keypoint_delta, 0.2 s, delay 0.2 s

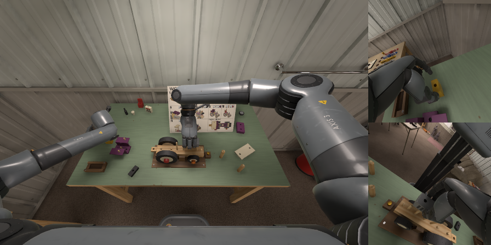R 37 532 331, 3 100 0, -2 0 -100, 30, tips 17 25 123, 26 72 124, 6 71 124, -15 70 121. L -468 616 421, -1 97 23, 99 -2 14, 34, tips 17 -12 123, 27 -81 125, 6 -44 75, -13 -40 67. Base. Head 0 50. Camera 1527, 0 77 64, 100 0 0

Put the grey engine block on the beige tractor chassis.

R485503503497500486497500515t503529490i499482495m500492497r500494498 L501500500504499500495500499t500500500i500500500m500500500r500500500 B500500500
